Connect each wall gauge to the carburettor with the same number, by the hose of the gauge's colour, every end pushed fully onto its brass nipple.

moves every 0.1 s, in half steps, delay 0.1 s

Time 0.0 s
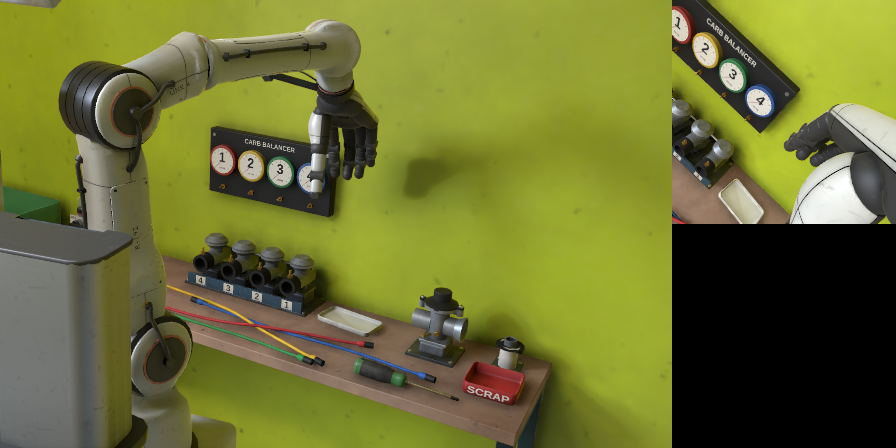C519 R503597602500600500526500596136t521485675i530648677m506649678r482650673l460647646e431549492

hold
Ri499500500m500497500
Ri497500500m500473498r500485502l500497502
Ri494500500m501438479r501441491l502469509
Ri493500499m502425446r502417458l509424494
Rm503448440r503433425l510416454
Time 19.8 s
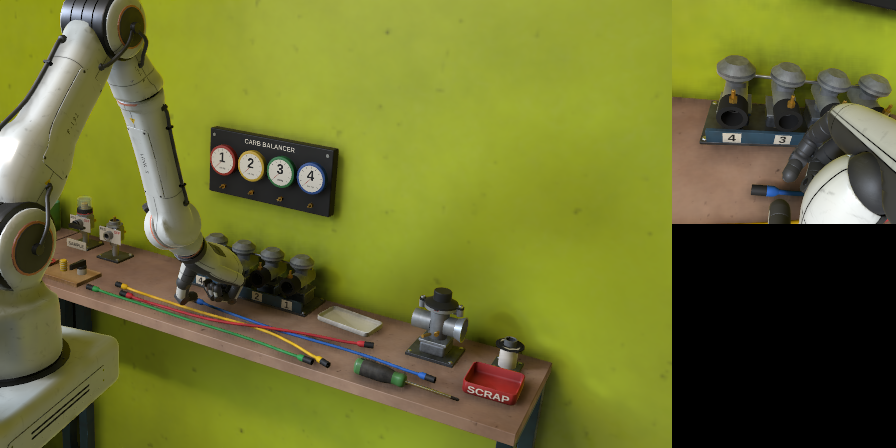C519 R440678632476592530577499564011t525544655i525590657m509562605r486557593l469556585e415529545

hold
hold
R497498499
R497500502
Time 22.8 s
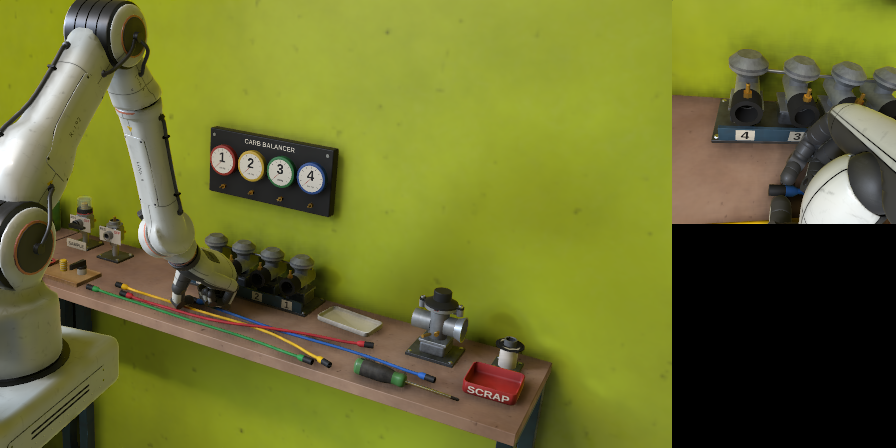C519 R436682636476592532577498563003t525548655i526583657m509562605r486557593l469556585e414532549

Rt500503500i500501500
Rt500504500
Rt500504500i499501500
Rt499504500
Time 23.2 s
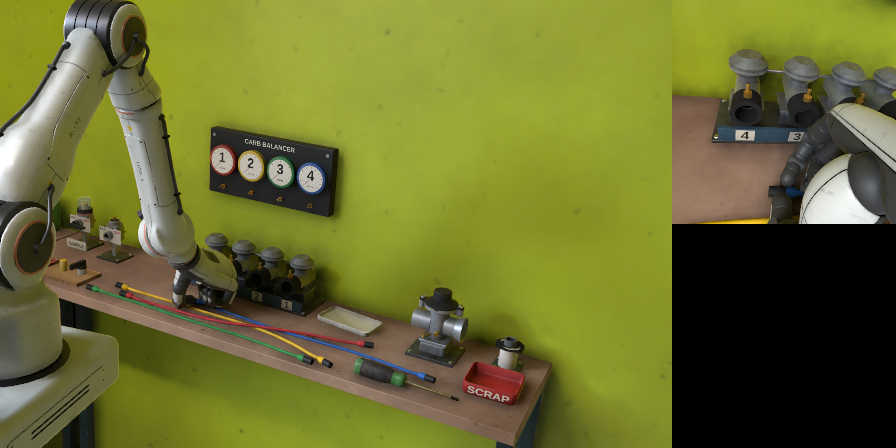C519 R436682636476592532577498563000t525552655i526584657m509562605r486557593l469556585e414532549

Rt500504500
Rt500504500
Rt500504500
Rt499504500
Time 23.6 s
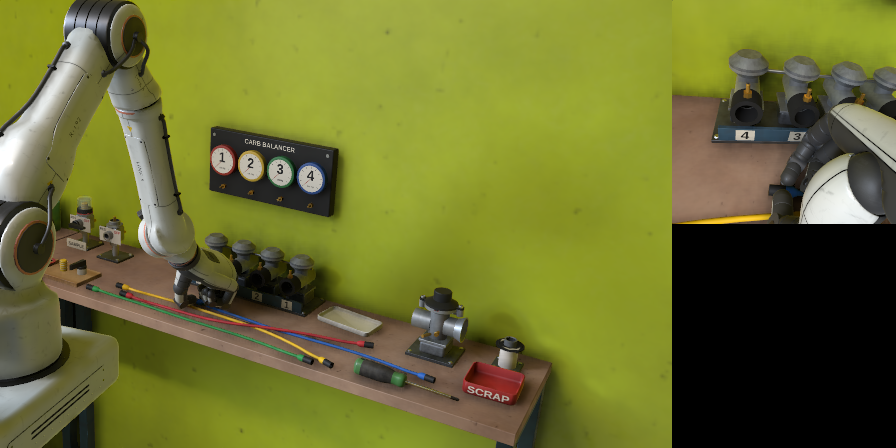C519 R436682636476592532577499563000t525555655i525585657m509562605r486557593l469556585e414532549

Rt500501499i501497499m500500499
R500500500t500505496i501492497m500500496r500501497l501500497
Rt501509494i502489495m500499495r500500496l501501496
Ri502490495m500500495r500500496
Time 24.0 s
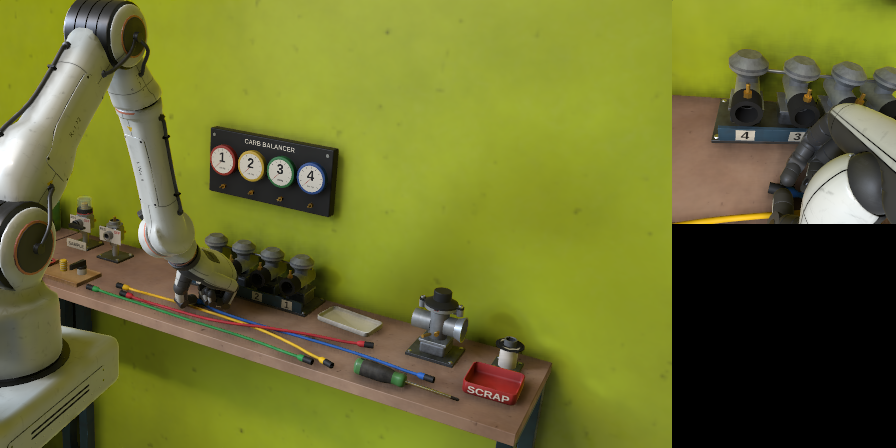C519 R436682636476592532577498563000t525556654i525583657m509562603r486557591l470556583e414532550

Rm500500495r500500496l501501496
Rt500506497i501493497m500500496r500500496
Rt499503498i500496498m500500496r500501496l501501497
Rm500500496r500501496l500501497
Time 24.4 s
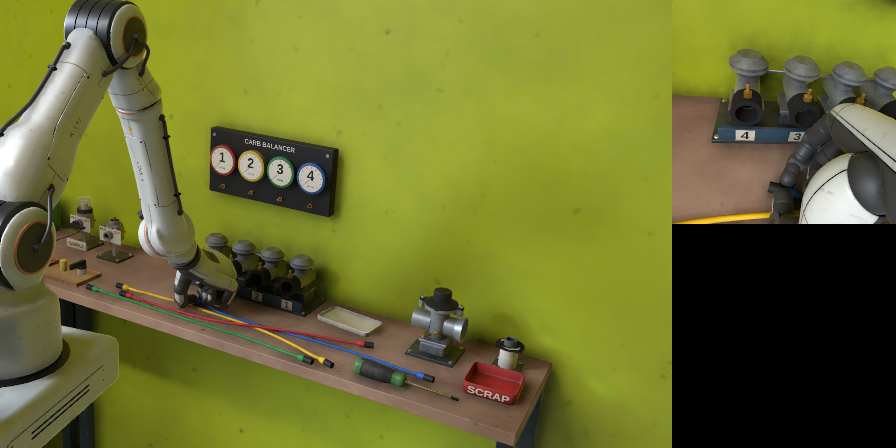C519 R436682636476592532577498563000t525556654i526583657m509562596r486557586l470557578e414533550

Rt500504498m500500496r500501496l500501497
Rm500500496r499501496l500501497
hold
Rm500502498r499502498l500501498
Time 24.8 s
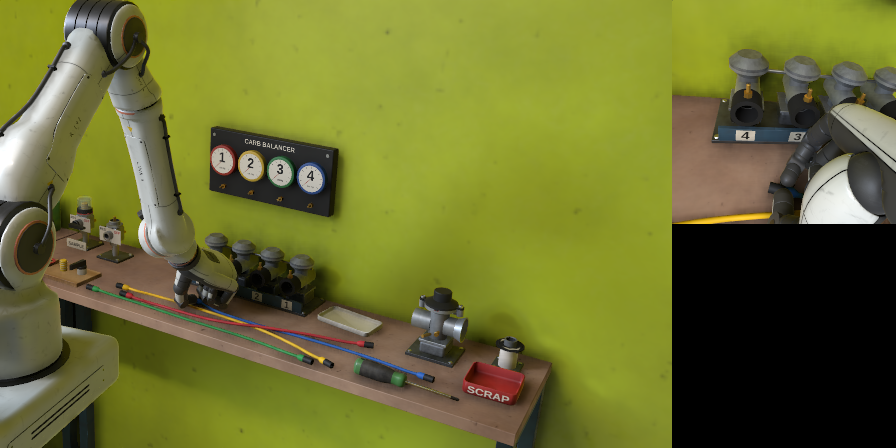C519 R436682636476592532577498563000t525556654i525583656m509562591r486558581l469559574e414533550

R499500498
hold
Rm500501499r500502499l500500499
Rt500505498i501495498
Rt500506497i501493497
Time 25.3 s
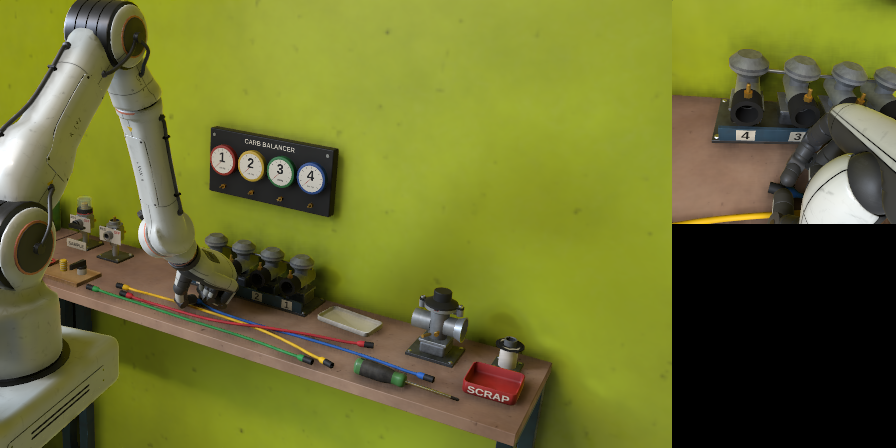C519 R436682636476592532577498563000t525556654i525583656m509564589r486561580l469560572e414533550

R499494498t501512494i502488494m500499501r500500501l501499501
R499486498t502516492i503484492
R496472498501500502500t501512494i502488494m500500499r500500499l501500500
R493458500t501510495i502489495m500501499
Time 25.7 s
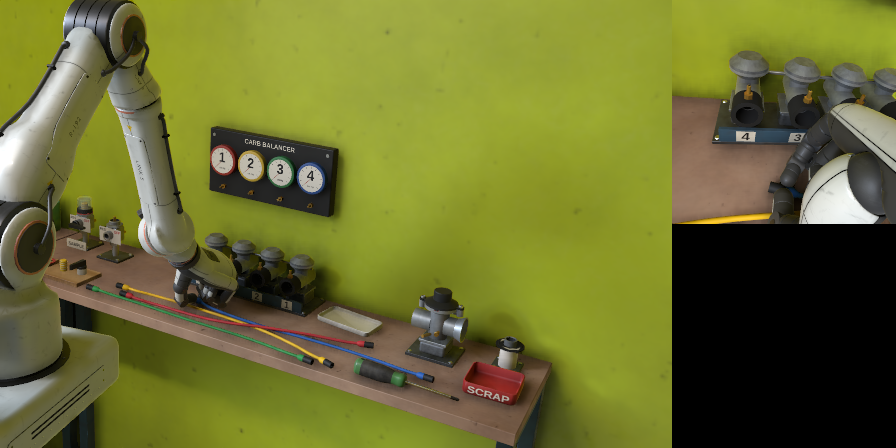C519 R436681636476592532577499563000t525556654i525582657m509563590r486561580l469559573e413531548

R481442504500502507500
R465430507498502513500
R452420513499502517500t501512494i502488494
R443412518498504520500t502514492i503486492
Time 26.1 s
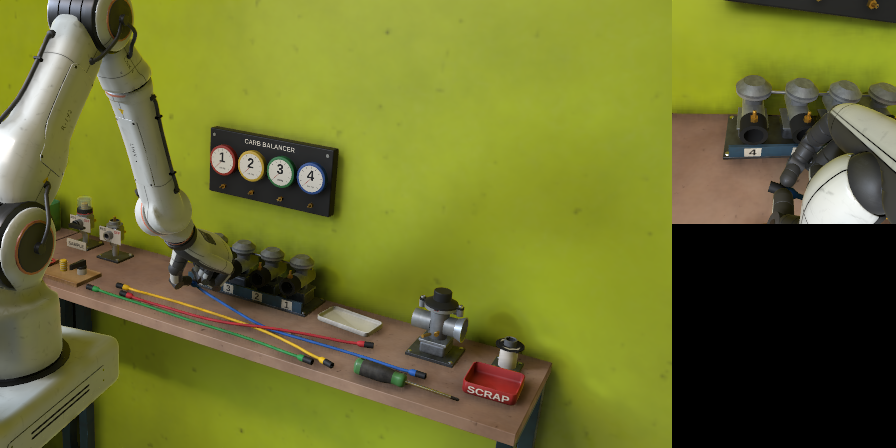C519 R431670637471590532578503562000t525556654i526582657m509564589r486561579l469559572e410525541

R447418520497506518500t502517491i503484491
R454424521498506515500t503519489i504482489
R459428518498506515500t503522487i505479487
R465420516495512515500t503523486i504477486
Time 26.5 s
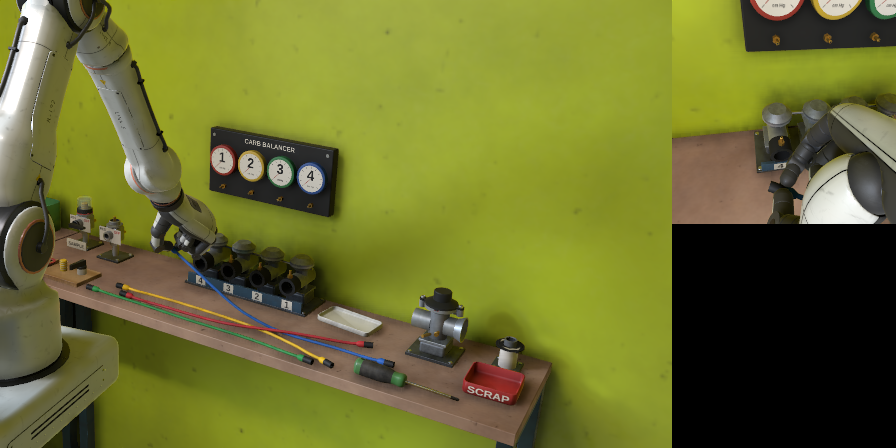C519 R420652641461586533580513559000t525556654i526582657m509564589r486561579l469559572e403517531

R473408517494520513500
R495404510492526507500
R524414497490532503500
R553428484490534499500
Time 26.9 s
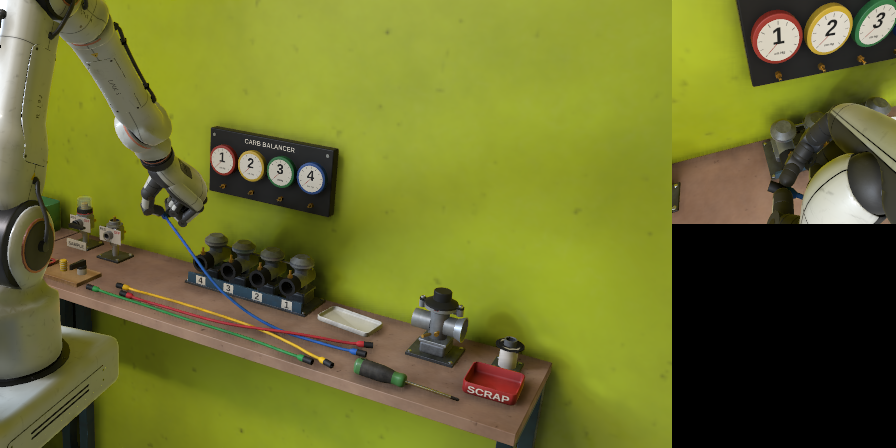C519 R416632644460584536587523544000t525556655i527582657m509564589r486561579l469559572e398512518

R576444475491534496500
R591460468491536494500
R597472467492534491500
R601480467493534488500
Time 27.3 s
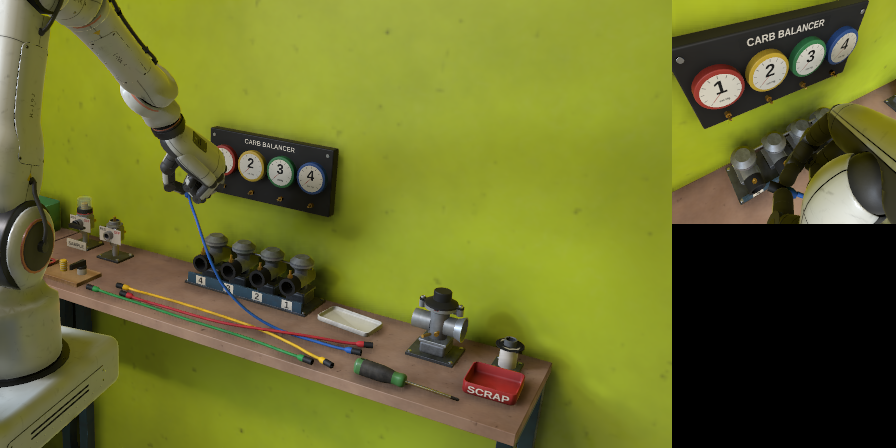C519 R434621639472587540596523518000t525556655i527582657m509564589r486561579l469559572e398511514

R601490467493534488500
R602496471492534486500
R603502477492536486500
R601510490493536485500
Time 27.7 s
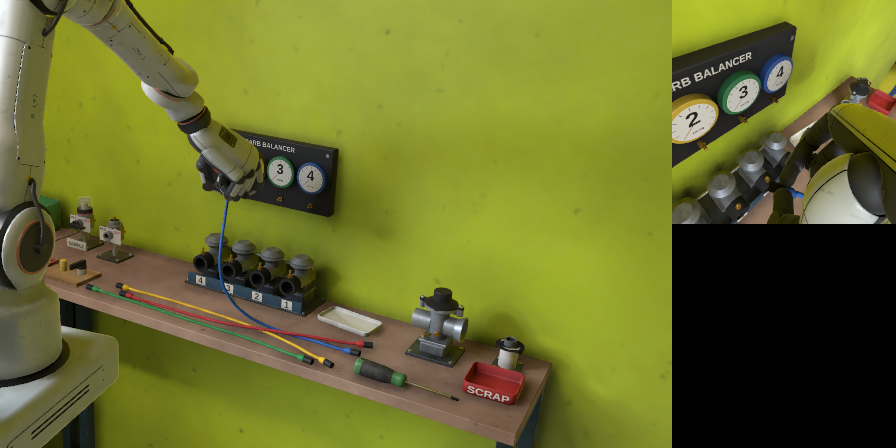C519 R454619633487591540599516495000t525556655i527582657m509564589r486561579l469559572e400512516

R599520498493536485500
R591528511496534486500
R585534521498534485500
R569532528499526487500
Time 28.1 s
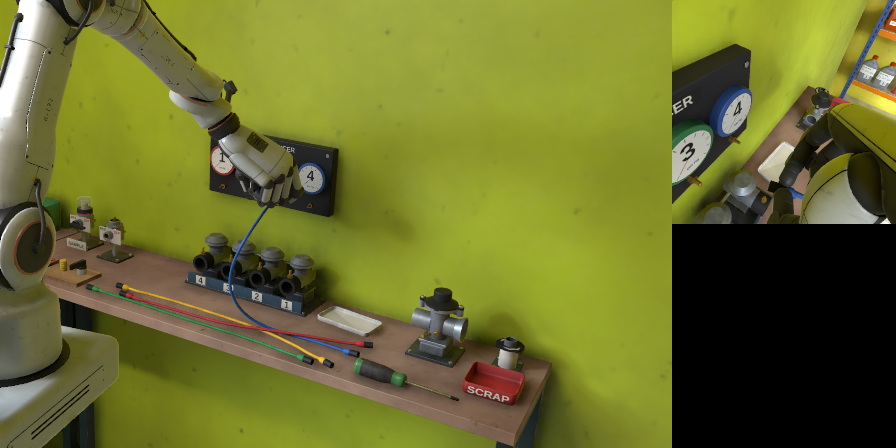C519 R478623633507593537594506467000t525556655i527582657m509564589r486561579l469559572e408519532

R550526533498518489500
R530514526499510494500
R516506518
R505500509
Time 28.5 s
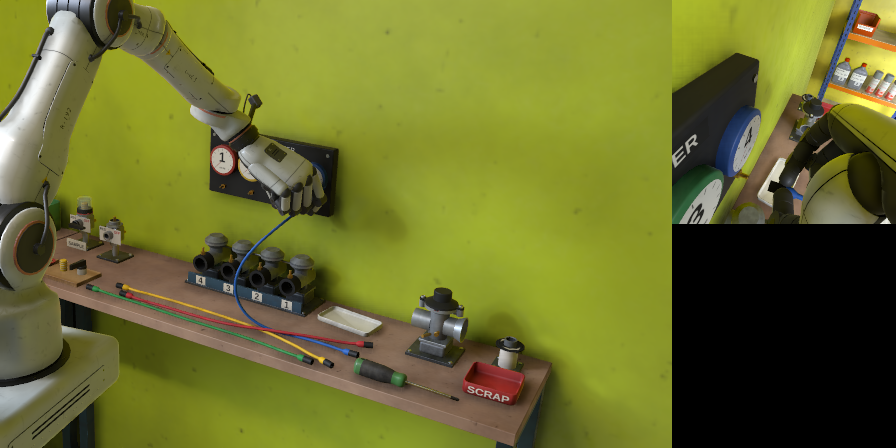C519 R488628639517592534590500456000t525556655i527582657m509564589r486561579l469559572e412525541

R501500502t503521487i503481488m500500499r499501499
Rt502517490i502484491m500501498r499502498l500501498
Rt501512493i500488493m500501497
Rt501511494i500490495m500500499l500500499
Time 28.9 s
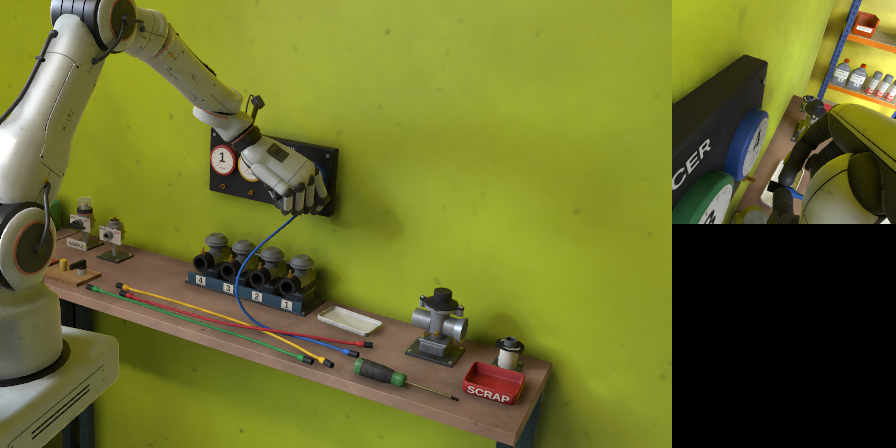C519 R489628640517592534590500456000t525556655i526582657m509565587r485562578l468560571e412526542

R500498500m500499501l501499501
R499498503r500499501
R500496507
R502496508
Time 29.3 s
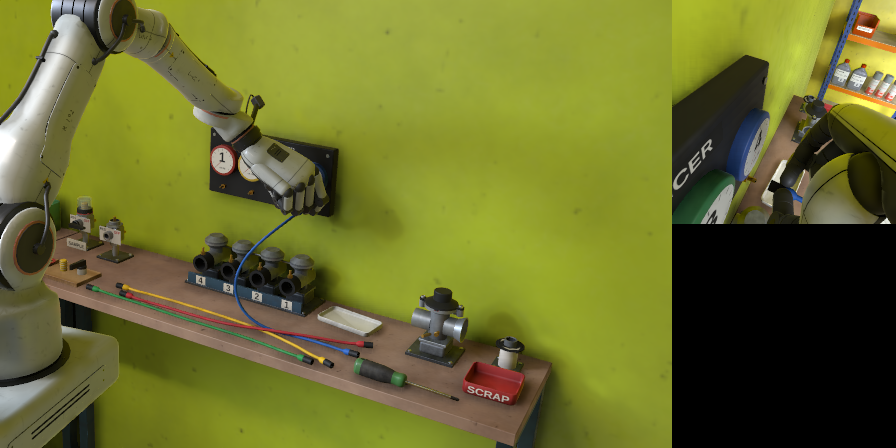C519 R489628641517592535590500456000t525556655i526582657m509564588r485562579l468559571e412526542

R504498507
R504500507
R504498507
R504498507
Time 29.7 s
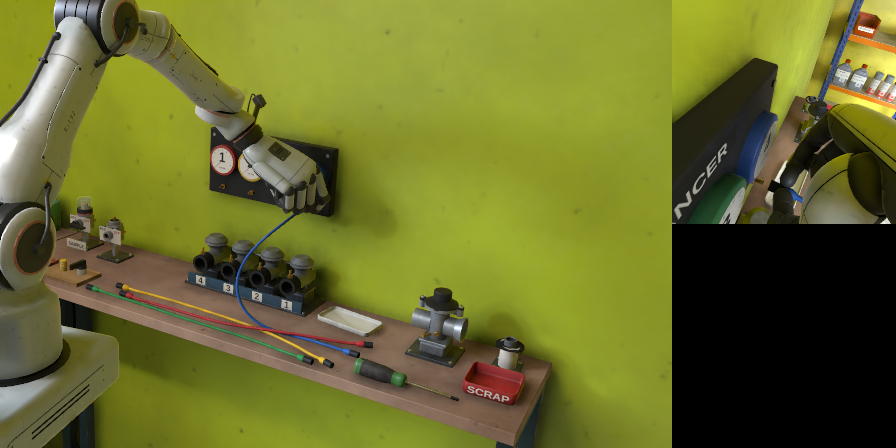C519 R490628643517592534590500456000t525556655i526582657m509564588r485561579l468559572e413528544

R504498507
R504498507
R503498505
R503498505t502514492i502488494m500500501
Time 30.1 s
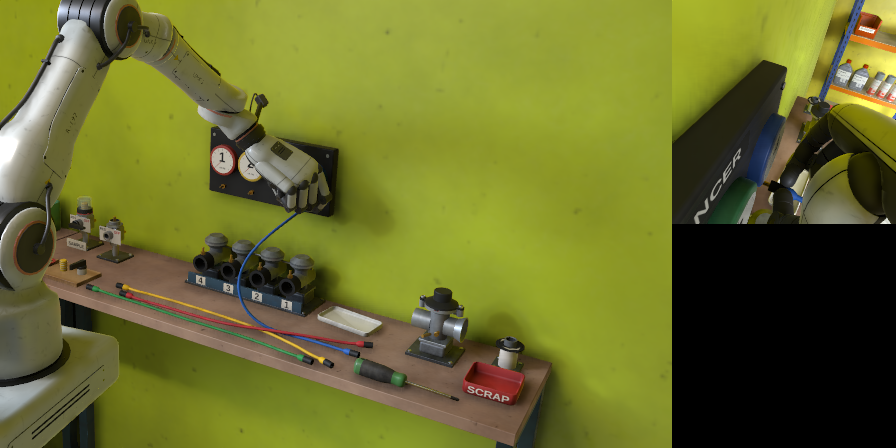C519 R491628645517592534590500456000t525556655i526582657m509564588r485561579l468559572e414529545

R504498507t502516491i503486492
R505496509t503518489i504484491
R505496509t503521487i504481489
R503496510t504523486i503479487
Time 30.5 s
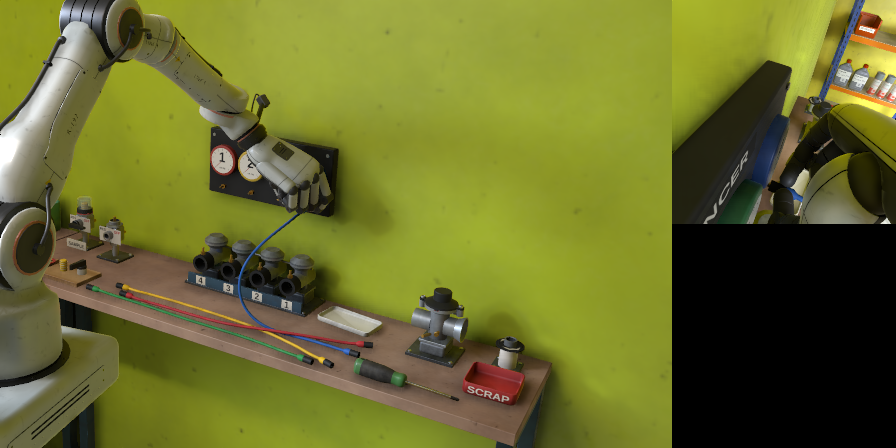C519 R491628646517592534589500455000t524556654i528582657m509564589r485561579l468559572e414530546

R503496510t505523486i501478486
R505496511
R505496511t507523486
R506496513
